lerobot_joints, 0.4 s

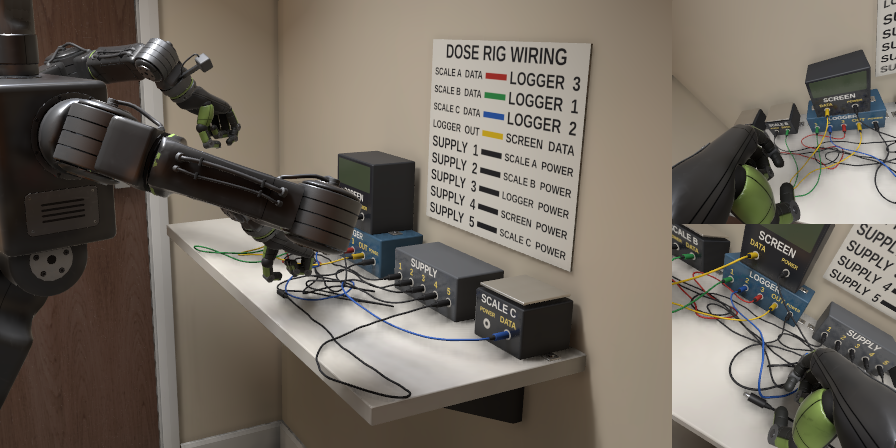R joints 65 48 -90 127 24 -77 102, 441 -123 42, 9 20 -97, 98 -20 5, 10, tips 17 29 106, 17 65 108, 7 43 74, -10 40 66, -22 39 60. L joints 103 42 -85 126 64 -90 101, 459 101 264, 12 -20 -97, -97 -25 -7, 10, tips 17 -29 106, 17 -65 108, 6 -43 74, -10 -40 66, -21 -39 59. Torso joints 454. Base. Camera -401 -1177 504, 65 71 -25, 74 -67 1
{"right_j1.pos": 65.3, "right_j2.pos": 47.7, "right_j3.pos": -90.1, "right_j4.pos": 126.6, "right_j5.pos": 24.2, "right_j6.pos": -77.5, "right_j7.pos": 102.0, "right_grip.pos": 10, "right_thumb_x.pos": 17.5, "right_thumb_y.pos": 29.3, "right_thumb_z.pos": 106.2, "right_index_x.pos": 17.4, "right_index_y.pos": 65.1, "right_index_z.pos": 107.9, "right_middle_x.pos": 6.6, "right_middle_y.pos": 43.1, "right_middle_z.pos": 73.8, "right_ring_x.pos": -9.8, "right_ring_y.pos": 40.1, "right_ring_z.pos": 66.0, "right_little_x.pos": -21.6, "right_little_y.pos": 39.2, "right_little_z.pos": 59.6, "left_j1.pos": 103.4, "left_j2.pos": 41.9, "left_j3.pos": -85.2, "left_j4.pos": 125.6, "left_j5.pos": 63.5, "left_j6.pos": -89.8, "left_j7.pos": 101.2, "left_grip.pos": 11, "left_thumb_x.pos": 17.3, "left_thumb_y.pos": -29.1, "left_thumb_z.pos": 106.5, "left_index_x.pos": 17.4, "left_index_y.pos": -65.3, "left_index_z.pos": 108.0, "left_middle_x.pos": 6.1, "left_middle_y.pos": -43.3, "left_middle_z.pos": 73.7, "left_ring_x.pos": -9.6, "left_ring_y.pos": -40.4, "left_ring_z.pos": 65.6, "left_little_x.pos": -21.2, "left_little_y.pos": -39.1, "left_little_z.pos": 59.2, "t1.pos": 454.4, "forward.pos": 0.0, "left.pos": 0.0, "turn_left.pos": 0.0}

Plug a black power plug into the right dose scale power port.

{"right_j1.pos": 64.6, "right_j2.pos": 47.3, "right_j3.pos": -90.3, "right_j4.pos": 126.1, "right_j5.pos": 23.3, "right_j6.pos": -76.6, "right_j7.pos": 101.9, "right_grip.pos": 10, "right_thumb_x.pos": 16.7, "right_thumb_y.pos": 28.8, "right_thumb_z.pos": 106.8, "right_index_x.pos": 17.5, "right_index_y.pos": 64.5, "right_index_z.pos": 107.2, "right_middle_x.pos": 6.6, "right_middle_y.pos": 43.2, "right_middle_z.pos": 73.9, "right_ring_x.pos": -9.9, "right_ring_y.pos": 40.1, "right_ring_z.pos": 65.6, "right_little_x.pos": -21.5, "right_little_y.pos": 39.2, "right_little_z.pos": 59.0, "left_j1.pos": 103.4, "left_j2.pos": 41.9, "left_j3.pos": -85.2, "left_j4.pos": 125.6, "left_j5.pos": 63.5, "left_j6.pos": -89.8, "left_j7.pos": 101.2, "left_grip.pos": 11, "left_thumb_x.pos": 16.5, "left_thumb_y.pos": -28.6, "left_thumb_z.pos": 105.9, "left_index_x.pos": 17.3, "left_index_y.pos": -64.9, "left_index_z.pos": 108.0, "left_middle_x.pos": 5.8, "left_middle_y.pos": -43.5, "left_middle_z.pos": 73.7, "left_ring_x.pos": -9.6, "left_ring_y.pos": -40.4, "left_ring_z.pos": 65.8, "left_little_x.pos": -20.9, "left_little_y.pos": -39.2, "left_little_z.pos": 59.5, "t1.pos": 454.5, "forward.pos": 0.0, "left.pos": 0.0, "turn_left.pos": 0.0}
